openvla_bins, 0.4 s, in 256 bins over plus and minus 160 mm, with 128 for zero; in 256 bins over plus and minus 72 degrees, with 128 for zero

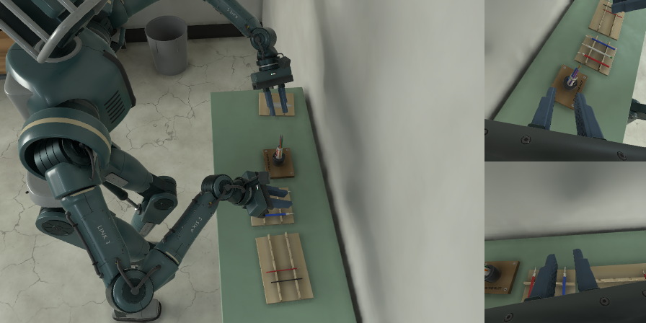R 110 97 1221, 80 17 57, 26 75 -60, 25. L 106 -150 1375, 22 95 21, -94 26 -20, 28. Base. Camera 1154, 0 -62 -79

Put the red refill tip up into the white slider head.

134 180 110 122 110 149 57 128 128 128 128 128 128 64 128 128 128
